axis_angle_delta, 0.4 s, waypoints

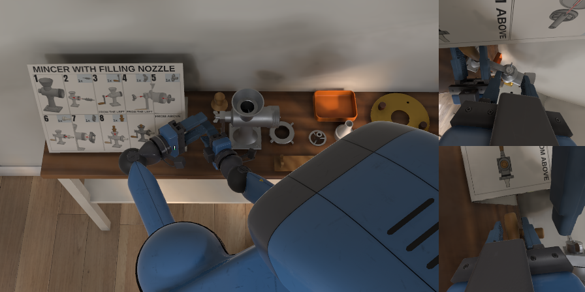R 581 87 45, 89 25 -37, 41 -9 91, 44. L 558 104 154, 40 -90 -16, 24 -7 97, 45. Base. Camera -56 197 1424, 39 -9 -92, -21 -98 1

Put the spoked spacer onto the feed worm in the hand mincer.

right position: -3.6 -1.4 1.3; rotation: 0.70 0.24 -0.68 1.5
left position: -2.1 3.2 1.4; rotation: 0.77 -0.47 -0.44 22.1
base: 0.0 0.0 0.0
